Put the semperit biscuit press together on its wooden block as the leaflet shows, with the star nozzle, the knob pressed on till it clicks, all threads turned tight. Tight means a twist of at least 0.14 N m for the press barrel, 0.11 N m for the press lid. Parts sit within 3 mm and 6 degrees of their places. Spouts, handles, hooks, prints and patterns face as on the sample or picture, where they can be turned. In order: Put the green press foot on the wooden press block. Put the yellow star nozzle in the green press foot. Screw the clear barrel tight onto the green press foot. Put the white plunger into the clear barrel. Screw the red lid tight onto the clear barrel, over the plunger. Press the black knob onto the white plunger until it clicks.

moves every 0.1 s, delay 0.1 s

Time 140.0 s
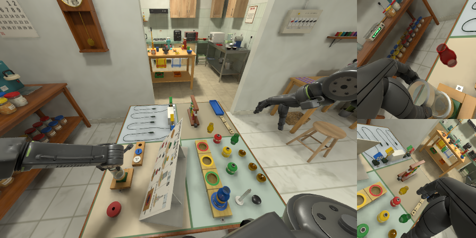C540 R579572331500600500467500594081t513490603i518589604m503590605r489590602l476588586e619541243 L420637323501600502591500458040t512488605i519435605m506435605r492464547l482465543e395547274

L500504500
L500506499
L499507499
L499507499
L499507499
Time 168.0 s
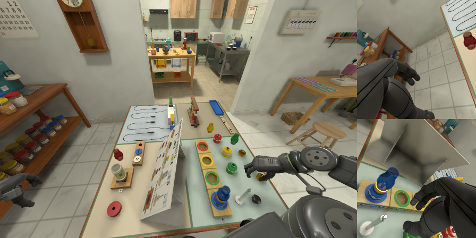C540 R572623299500600500408500538028t513519604i520560605m505560605r492534556l482533550e617554228 L377606283501600501552500415056t513495605i520427605m505426605r492466555l482467550e373563186

R498517488500481499500 L452471451499487500500e523511459
R498510492500486500500e503506508 L456473455499487500500e519502468
R499505496 L464478462499488500500e515494475
L473483472499490501500e510494484
L484490483e506493490
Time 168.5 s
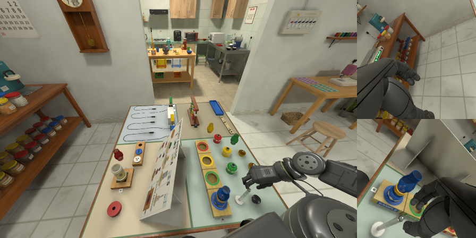C540 R571629295500600501401500517028t513519604i520560605m505560605r492534555l482533550e618556231 L359595266501600500566500425056t513495605i520427605m505426605r492466555l482467550e381564173

L492495492e503497495
hold
hold
hold
hold
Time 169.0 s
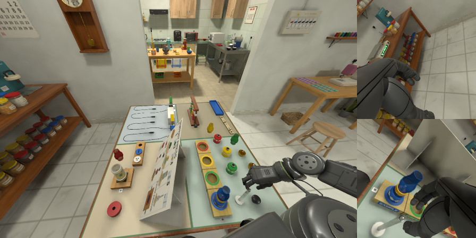C540 R571629295500600501401500517028t513519604i520560605m505560605r492534555l482533550e618556231 L356594262500600500569500428056t513495605i520427605m505426605r492466555l482467550e381564172

hold
L501500501
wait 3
R500508500499500499500
R500516500
R500525500
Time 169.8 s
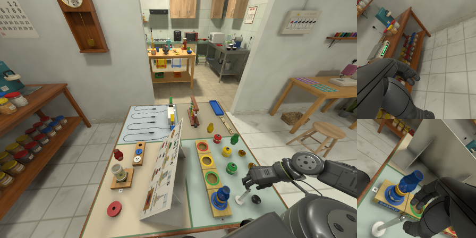C540 R571631295500600500401500517028t513519604i520560605m505560605r492534555l482533550e619556232 L356594263500600500569500428056t513495605i520427605m505426605r492466555l482467550e381564172

R500528500
R500526500
R500521500e501509509
R500513500e501505506
Re500504503 L500500500
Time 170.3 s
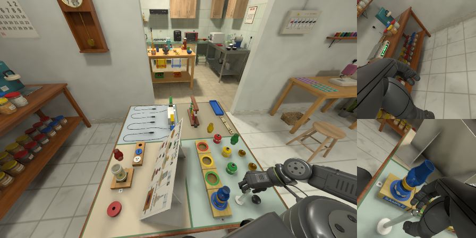C540 R571641295501600499401501517028t513519604i520560605m505560605r492534555l482533550e619558237 L356593263500600500569500428056t513495605i520427605m505426605r492466555l482467550e381564172

hold
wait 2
Rt500504500i500495500m500495500
hold
Rt500504500i500494500m500495500
Rt500504500i500494500m500495500
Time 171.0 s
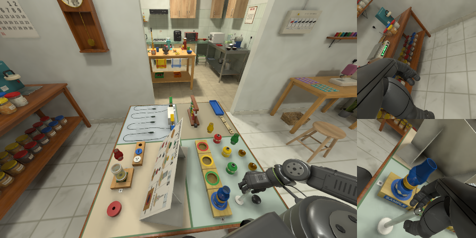C540 R571641295501600500401501517021t513522604i520556606m505556605r492534555l482533550e619558237 L356593263500600500569500428056t513495605i520427605m505426605r492466555l482467550e381564172

Ri500494500m500495500
Rt500503500i500494500m500495500
Rt500503500i500494500m500495500
Rt500504500i500494500m500495500
Rt500504500i500494499m500494499
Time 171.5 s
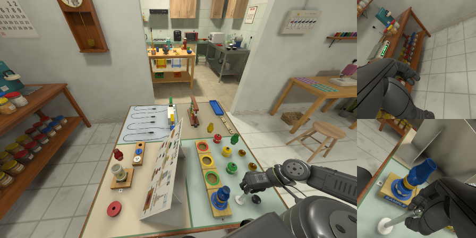C540 R571641295501600500401501517009t513527604i520547606m505549606r492534555l482533550e619558237 L356593263500600500569500428056t513495605i520427605m505426605r492466555l482467550e381564172

Rt500499500i500498499m500494500
Rt500504499i499497499m500499499
Rt501509497i499496498m500499498r500500498l500500498
Rt500507498i499497499m500500499
Rr500500497
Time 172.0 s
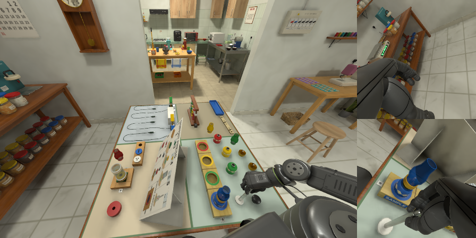C540 R571641295501600500401501517005t513528604i520545605m506546605r492534554l482533549e619558237 L356593263500600500569500428056t513495605i520427605m505426605r492466555l482467550e381564172

R500494500l500500498
R500485500t501505499m499497499r499500498
R500471500
R500456499
R501443498i499496499r500501499l501501499
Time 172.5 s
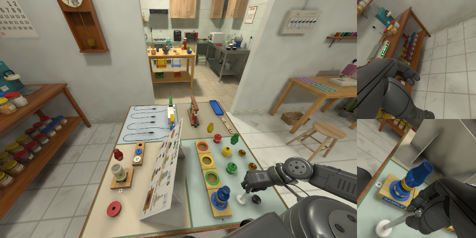C540 R571635295501600500401501517006t513527604i520545606m505546605r491533552l482533547e619556233 L356593263500600500569500428056t513495605i520427605m505426605r492466555l482467550e381564172

R503435496t501507498l501501498e492490471
R505431494i499495498m500497498r500501498e491492469
R507430493t501508498
R507430494r500501499l500500499e492485480
R505430496500500501500r500501499e493480486
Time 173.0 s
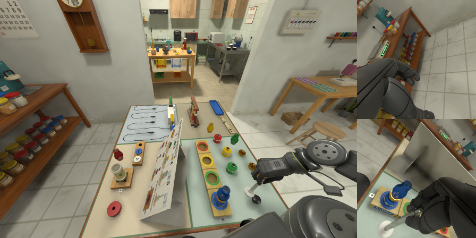C540 R573606294501600500401501517005t513528604i520544605m505546605r492535550l482534545e615552222 L356593263500600500569500428056t513495605i520427605m505426605r492466555l482467550e381564172

R502430498e494473493
R498429501e495470500
R496430503
R494432505
R494439504e501485512
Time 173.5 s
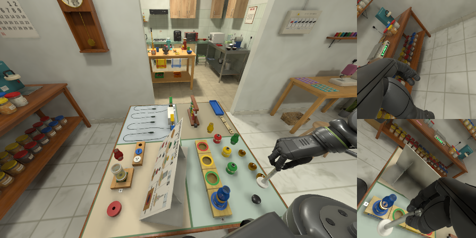C540 R573578294501600500401501517005t513528604i520545605m505546605r492535549l482534544e614542222 L356593263500600500569500428056t513495605i520427605m505426605r492466555l482467550e381564172

R495450504e500483510
R496465503e498481506
Re498487503
R499491501
hold
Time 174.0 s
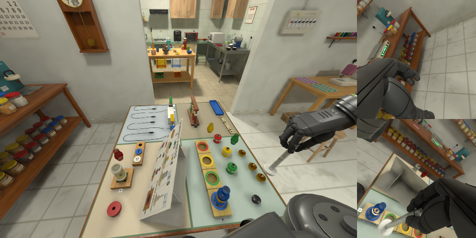C540 R571565295500600500401500517005t513528604i520545605m505546605r492535549l482534544e613536225 L356594263500600500569500428056t513495605i520427605m505426605r492466555l482467550e381564172

hold
hold
hold
hold
B500500503
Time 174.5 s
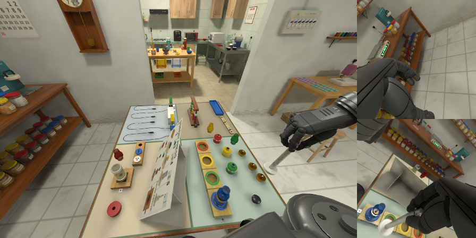C540 R571564295500600500401500517005t513528604i520545605m505546605r492535549l482534544e613536225 L356593263500600500569500428056t513495605i520427605m505426605r492466555l482467550e381564172

B502500510
B504501522
B506501534
B508501544
B509502553
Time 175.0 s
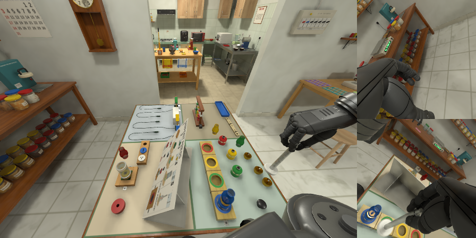C540 R571564295500600500401500517005t513528604i520545605m505546605r492535549l482534544e613536225 L356593263500600500569500428056t513495605i520427605m505426605r492466555l482467550e381564172

B511503561
B512503568
B513502574
B513502577
B513503579
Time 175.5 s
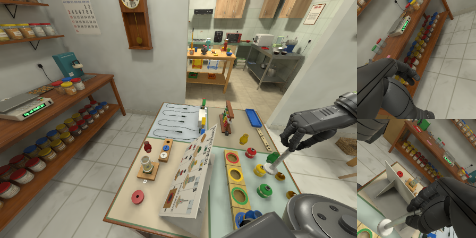C540 R571564295500600500401500517005t513528604i520545605m505546605r492535549l482534544e613536229 L356594263500600500569500428056t513495605i520427605m505426605r492466555l482467550e382564169

B513503579
B513503577
B513503572
B512503567
B511502560
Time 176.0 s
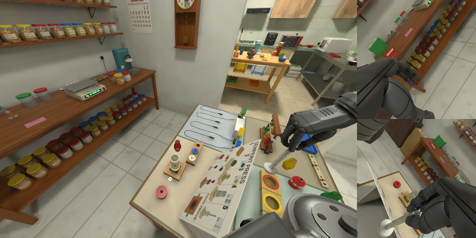C540 R571565295500600500401500517004t513528604i520545605m505546605r492535549l482534544e613536228 L356593263500600500569500428056t513495605i520427605m505426605r492466555l482467550e382564170

B509502552
R501500499 B507501542
L501499499 B505501532
B503500520
B502500509
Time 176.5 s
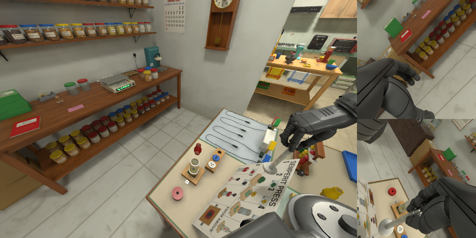C540 R571565295500600500401500517004t513528604i520545605m505546605r492535549l482534544e613536225 L356594263500600500569500428056t513495605i520427605m505426605r492466555l482467550e381564171

hold
hold
hold
hold
R494506503500498500500
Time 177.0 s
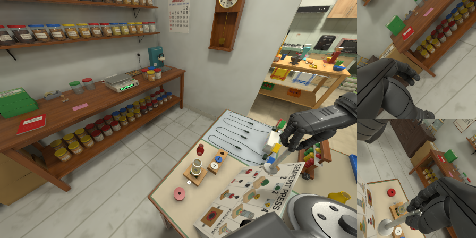C540 R571565295500600500401500517004t513528604i520545605m505546605r492535549l482534544e613536225 L356593263500600500569500428056t513495605i520427605m505426605r492466555l482467550e381564172

R487513507500495500500
R476523513500490500500
R467532519500486500500
R461539524500483500500
R458543526500481500500
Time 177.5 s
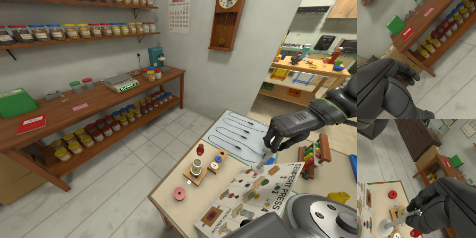C540 R560576302501600500400501501004t513528604i520545605m505546605r492535549l482534544e617537237 L356593263500600500569500428056t513495605i520427605m505426605r492466555l482467550e381564172

R455543527500479501500
R453543527501479501500
R451541528501479501500
R450539529501479501500
R449537530501479501500
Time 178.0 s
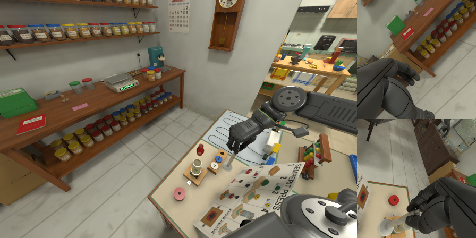C540 R544591312500600499403500475004t513528604i520545605m505546605r492535549l482534544e618548269 L356593263500600500569500428056t513495605i520427605m505426605r492466555l482467550e381564172

R450536531501479500500
R452534532501480500500t500508498m500498500
R456531531501480500500e458542560
R465525526501483500500e461528547
R474518520501486500500t500507498m500496498e468514535
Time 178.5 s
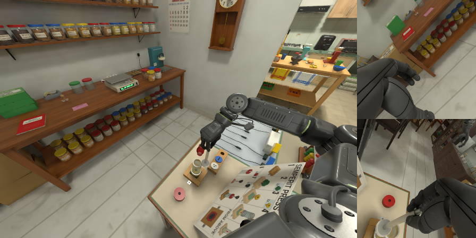C540 R526604325500600499414500449004t512529604i520545605m505547606r492535549l482534544e604567297 L356593263500600500569500428056t513495605i520427605m505426605r492466555l482467550e381564171

R485510512501491500500
hold
hold
hold
hold
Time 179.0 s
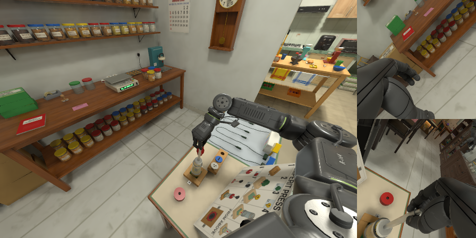C540 R522607328500600500418500442004t512529604i520545605m505546606r492535549l482534544e599569302 L356593263500600500569500428056t513495605i520427605m505426605r492466555l482467550e381564172

hold
hold
hold
hold
R502499499
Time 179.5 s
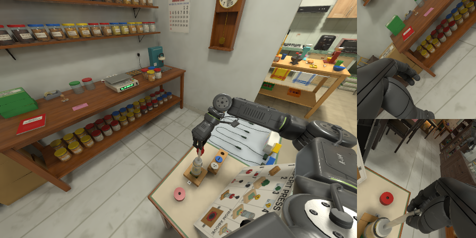C540 R522607328500600500418500442004t512529604i520545605m505546606r492535549l482534544e599569302 L356593263500600500569500428056t513495605i520427605m505426605r492466555l482467550e381564172

hold
hold
hold
R500502498500500501500
R499504498499500502500
R499507498e502497499
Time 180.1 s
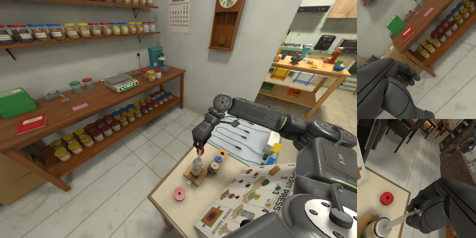C540 R522608328499600500418499442004t512529604i520545605m505546606r492535549l482534544e600569302 L356593263500600500569500428056t513495605i520427605m505426605r492466555l482467550e381564172

R500510498t501507498e501496500
R501515499500500501500
R501519499
R501527499
R500533499
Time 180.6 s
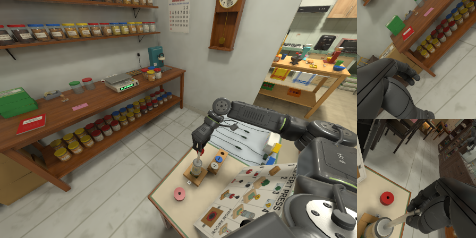C540 R522613328498600499418498442004t512529604i520545605m505546606r492535549l482534544e600569301 L356593263500600500569500428056t513495605i520427605m505426605r492466555l482467550e381564172

R500536499
R501536499
R501530499
R501522499
R501512499
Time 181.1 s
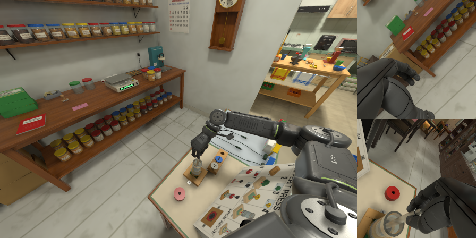C540 R522627328498600499418498442004t512529604i520545605m505546606r492535549l482534544e599573301 L356593263500600500569500428056t513495605i520427605m505426605r492466555l482467550e381564172

hold
hold
R500500499
hold
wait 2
R501500499t501505498i499497499
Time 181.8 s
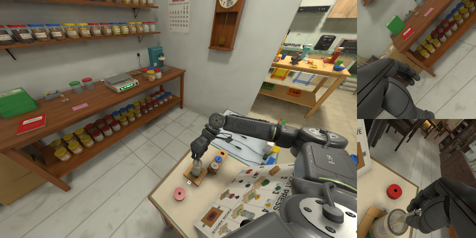C540 R522629328498600499418498442004t512528604i520545605m505546606r492535549l482534544e599574301 L356593263500600500569500428056t513495605i520427605m505426605r492466555l482467550e381564172

Rt500502500i500499500m500499500
Rt500499500i500501500m500501500
Rt500499500i500501500m500502500
Rt500498500i500502500m500502500
Rt500498500i500503500m500503500
Rt500495500i500508500m500507500r500500501l500500501
Ri500509500m500507500r500499503l500499502
Rt500498500r500499504l501498503
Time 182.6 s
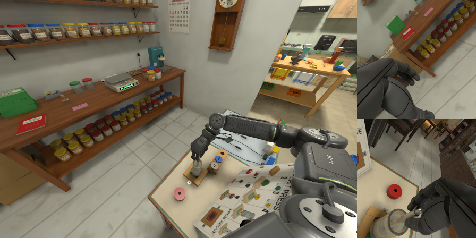C540 R522629328498600499418498442015t512524605i520551606m505552606r492535549l482534545e599574301 L356593263500600500569500428056t513495605i520427605m505426605r492466555l482467550e381564172

Rr500499504
R501498499r500499504l501499502
R501489499r500500502
R500477499500499500500r500500502l500500501
R498463496500496500500r500500501l500500501
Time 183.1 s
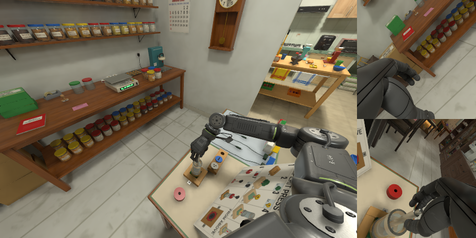C540 R522627328498600499418498442021t512523605i520556606m505556606r492534555l483532548e599573301 L356593263500600500569500428056t513495605i520427605m505426605r492466555l482467550e381564172

R494454492500492500500t500498500i500502500m500502500e497484507
R488455484500485500500t500493500i500508500m500508500e493480512
R482462476500480500500t500487500i500513500m500513500l500501501e486482517
R477474468500476500500t500484500i500516500m500516500e479485521
R473486463500475500500t500482500i500517500m500517500e475485523
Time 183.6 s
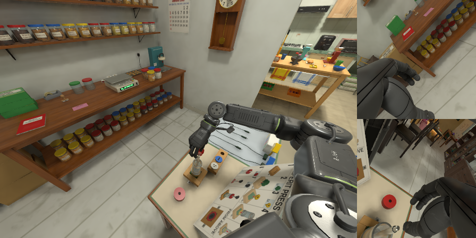C540 R517612323498600499429498430039t512514605i520566606m505566606r492534556l482533550e596567306 L356593263500600500569500428056t513495605i520427605m505426605r492466555l482467550e381564172

R473499463500474500500t500486499i500513499m500513499e471488524
R475509465500474500500m500508499e468489524
R479517469500474500500t501496500e466490523
R483522473500474500500e467490521
R486526478500475500500e465489520
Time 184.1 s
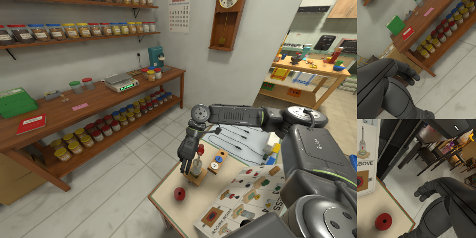C540 R507613309499600499459499409072t513497604i520581605m505581605r492534556l482533550e584562315 L356593263500600500569500428056t513495605i520427605m505426605r492466555l482467550e381564172

R488527482500475500500e462490519
R490529485501474500500e460489518
R492531488501474500500e460490516
R494534490501474500500e457491515
R495537493501475500500e457498512
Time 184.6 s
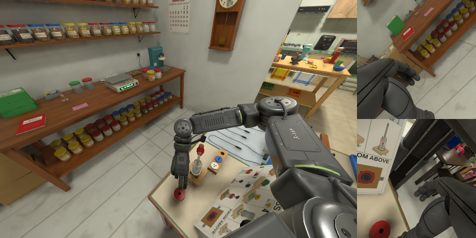C540 R502625303500600499494499400072t513497605i520581605m505581605r492534556l482533550e568558323 L356593263500600500569500428056t513495605i520427605m505426605r492466555l482467550e382564172

R496541495501474500500e460510509
R497545497501474500500e460514507
R498548498500474500500e458516505
R498551500501475500500e457518503
R498551501501475500500e460524500
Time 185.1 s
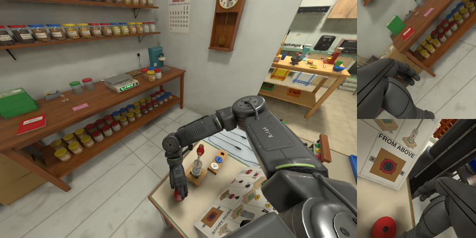C540 R500643302500600499529499404072t513497605i520581605m505581605r492534556l482533550e552563326 L356594263500600500569500428056t513495605i520427605m505426605r492466555l482467550e382564171

R498549501501476501500e465525498
R499540501500479501500
R500530500500484501500
R500517500501490500500
R501508500501495500500
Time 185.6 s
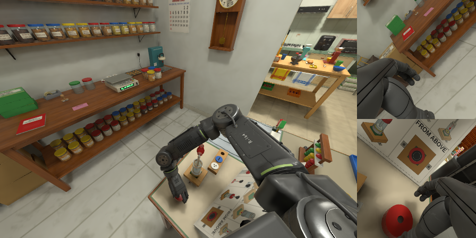C540 R499660302500600499557499418072t513497605i520581605m505581605r492534556l482533550e541571325 L357593263500600500569500428056t513495605i520427605m505426605r492466555l482467550e382564171

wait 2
R501500499
hold
R501505499
R502513499
R502519499
